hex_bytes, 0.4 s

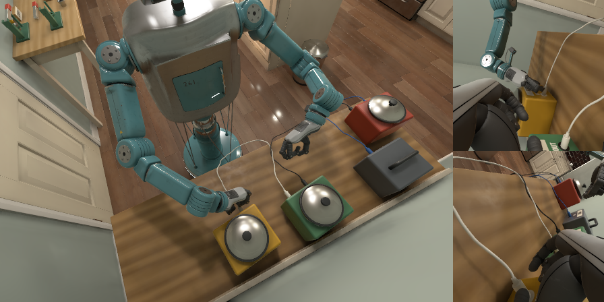R 8 774 156, 18 95 -25, 82 0 57, 17, tips 18 24 106, 18 69 107, 7 43 69. L 207 676 301, 7 80 -60, 92 18 35, 15, tips 18 -26 106, 17 -69 107, 7 -43 74. Base. Camera 826, -5 89 45, 100 5 0

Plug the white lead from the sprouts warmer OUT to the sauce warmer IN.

95D6CE44F6A75EE7FCD568008008008008008008007FF8368338C55CA938645858D6C800800800800800800800800800800800800
